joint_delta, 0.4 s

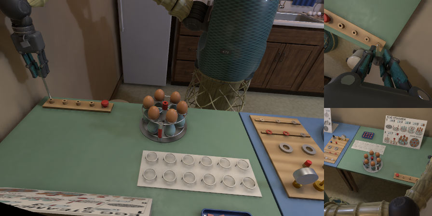R joints 137 51 21 76 -54 -72 -31, 791 -633 169, 0 0 -100, 54 -84 0, 22. Torso joints 533. Base. Camera 1211 59 541, -73 -28 -62, -41 91 6

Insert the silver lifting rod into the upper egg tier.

R544499524555483469407479 B500500500
